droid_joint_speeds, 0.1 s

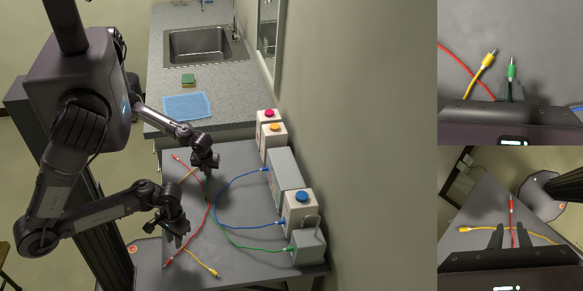R joints -38 19 -19 127 37 -91 125, 222 -220 87, -7 -7 -99, -71 70 0, 26. L joints -4 18 -37 96 -1 -86 113, 361 138 16, 6 21 -98, 96 -29 0, 7. Torso joints 900. Base. Camera 337 -855 1057, 6 74 -67, 99 -12 -5

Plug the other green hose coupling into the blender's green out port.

[0.00, 0.00, 0.00, 0.00, 0.00, 0.00, 0.00, 0.76, 0.03, 0.01, -0.01, 0.34, -0.13, -0.28, -0.21, 1.00, 0.000, 0.000, 0.000, 0.00]
